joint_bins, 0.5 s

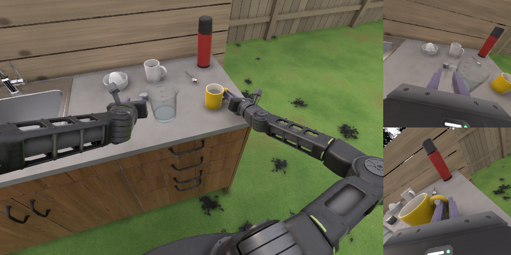R joints 84 64 74 108 1 -17 113, 691 -396 47, 97 7 -24, -1 -96 -30, 12. L joints 6 21 37 121 60 -39 107, 624 13 162, 87 -15 -46, -17 -98 0, 33. Torso joints 535. Camera 47 -25 631, 63 -20 -75, -30 -96 0

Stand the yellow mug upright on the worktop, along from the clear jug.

127 129 128 128 127 127 127 0 127 120 129 127 143 132 117 77 128
